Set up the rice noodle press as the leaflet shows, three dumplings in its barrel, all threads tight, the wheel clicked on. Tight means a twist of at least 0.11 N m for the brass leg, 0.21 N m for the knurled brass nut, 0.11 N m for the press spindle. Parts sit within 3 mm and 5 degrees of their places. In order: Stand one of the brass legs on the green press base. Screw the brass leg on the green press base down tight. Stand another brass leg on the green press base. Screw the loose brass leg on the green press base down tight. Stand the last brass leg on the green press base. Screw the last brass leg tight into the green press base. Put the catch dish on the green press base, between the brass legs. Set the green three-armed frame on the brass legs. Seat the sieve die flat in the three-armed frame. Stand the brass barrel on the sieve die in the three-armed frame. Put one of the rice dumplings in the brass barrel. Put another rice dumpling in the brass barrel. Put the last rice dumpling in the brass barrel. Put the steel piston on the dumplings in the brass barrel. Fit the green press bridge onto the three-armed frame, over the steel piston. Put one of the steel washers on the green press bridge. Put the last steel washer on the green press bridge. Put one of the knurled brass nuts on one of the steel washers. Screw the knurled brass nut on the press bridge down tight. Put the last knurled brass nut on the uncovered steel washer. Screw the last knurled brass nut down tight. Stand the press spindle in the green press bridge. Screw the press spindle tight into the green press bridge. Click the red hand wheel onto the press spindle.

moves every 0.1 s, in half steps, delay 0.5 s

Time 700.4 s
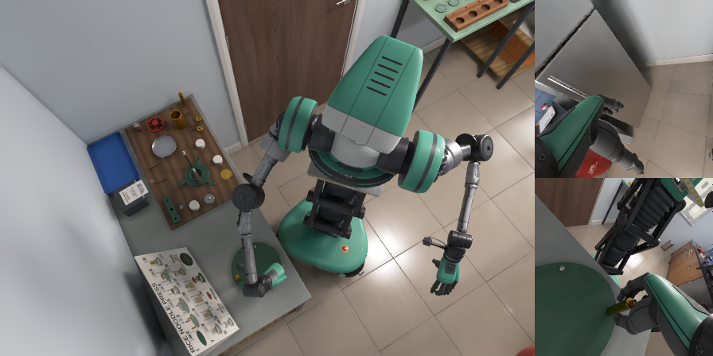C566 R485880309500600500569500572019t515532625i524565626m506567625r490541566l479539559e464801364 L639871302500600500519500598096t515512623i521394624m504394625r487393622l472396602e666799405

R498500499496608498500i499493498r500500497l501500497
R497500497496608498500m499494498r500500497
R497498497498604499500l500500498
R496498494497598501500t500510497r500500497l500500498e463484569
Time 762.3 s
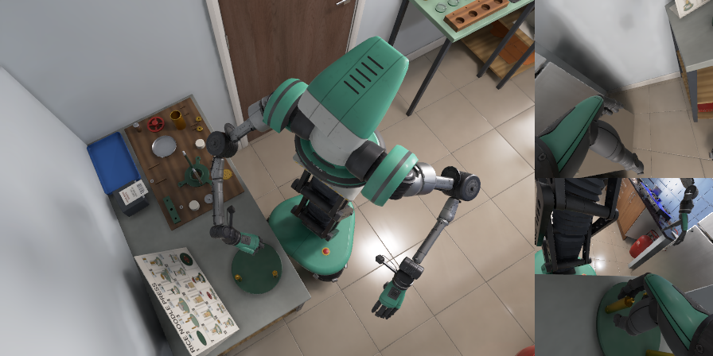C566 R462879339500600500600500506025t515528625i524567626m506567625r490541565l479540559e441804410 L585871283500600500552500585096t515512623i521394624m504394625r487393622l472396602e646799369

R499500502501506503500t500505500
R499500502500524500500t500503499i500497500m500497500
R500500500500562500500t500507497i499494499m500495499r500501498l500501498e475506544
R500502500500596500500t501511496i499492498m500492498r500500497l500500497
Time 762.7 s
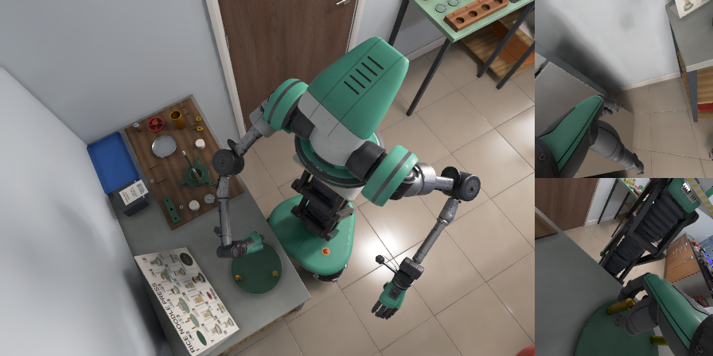C566 R463879339501600500572500570021t515530625i524565625m506568626r490540566l479539559e446800396 L585871283500600500552500585096t515512623i521394624m504394625r487393622l472396602e646799369

R500502500498608499500t501511496i499492498m500492497r500500497
R498500499497608501500r500500497l501500498e463506599
R496500498497608501500m500494498r500500497l501501498
R497500497496608500500r500500497l501501498
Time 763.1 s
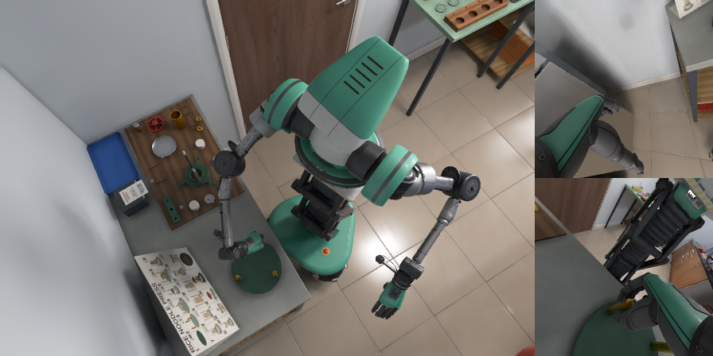C566 R463879339500600500580500560016t515535624i524564626m506568625r490540566l479539559e444801400 L585871283500600500552500585096t515512623i521394624m504394625r487393622l472396602e646799369

R495500496496602500500r500500497l500500498
R495500496497596501500r500500497l500500498
R494500493497588501500
R494500493496580500500t499509497r500501498l500501498
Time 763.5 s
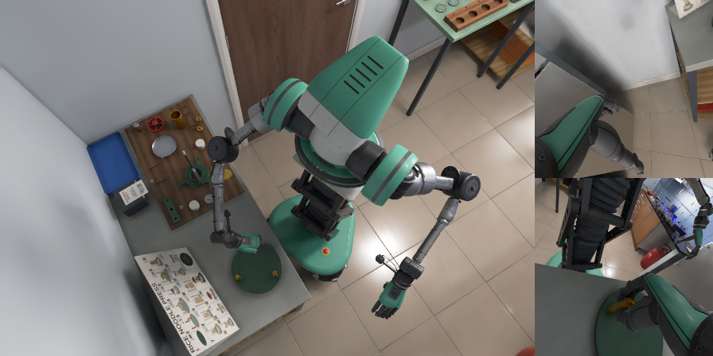C566 R463879340499600501599501486012t516537623i525563625m506566625r490540562l479539556e437803420 L585871284500600500552500585096t515512623i521394624m504394625r487393622l472396602e646799369

R496500494497576501500
R498500495497578501500
R497502497499582502500t498511496m500498499r499501499l500501499
R495502496498590504500
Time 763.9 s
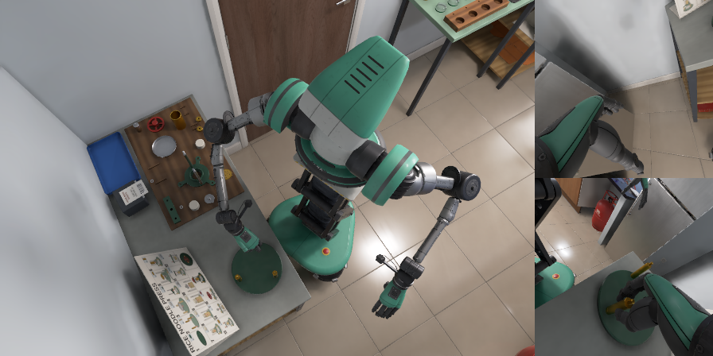C566 R463879341500600502563502422012t517537623i525563626m506565625r490540559l479540553e434802436 L585871283500600500552500585096t515512623i521394624m504394625r487393622l472396602e646799369

R496502494498600504500
R493502495500608504500t499512496i498495498r500501499
R493502495500610504500
R493502495500610504500
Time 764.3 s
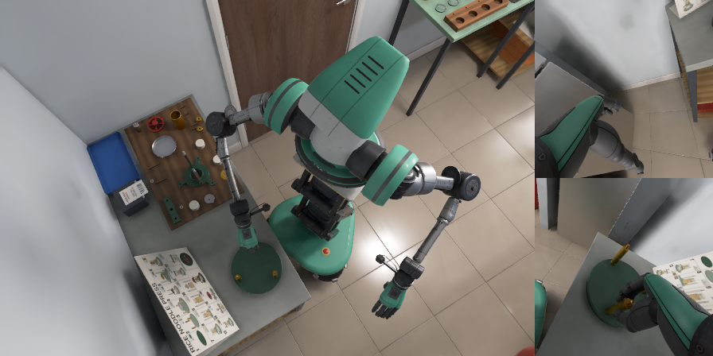C566 R464879340501600501508501400012t517536624i525562625m506563624r490541557l479541552e439808443 L585871283500600500552500585096t515512623i521394624m504394625r487393622l472396602e646799369

R493502497500610504500e580550427
R492502499502610505500e578536417
R492502499502608505500e579526414
R493502501503582503500e560514434
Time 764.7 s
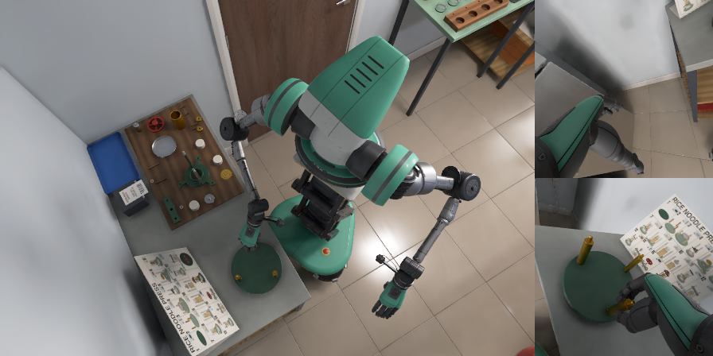C566 R464879340502600500437501422012t515535624i524561625m506563624r490542556l478542551e453823439 L585871283500600500552500585096t515512623i521394624m504394625r487393622l472396602e646799369

R495502502503538503500t503513496i500498499r500501499
hold
Rt504514496
hold
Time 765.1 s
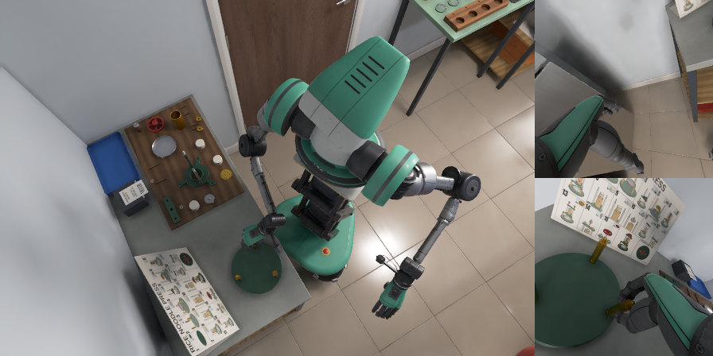C566 R463879339501600499400501492013t514534624i523560625m506563624r490542556l478542551e470832423 L585871283500600500552500585096t515512623i521394624m504394625r487393622l472396602e646798369

Rt501507498i499499500m500499500
R493502501502498501500t499500500i500499500m500501500
R492502503502468501500t499499500i500501500
R494502504501426498500t499499500i500502500m500502500
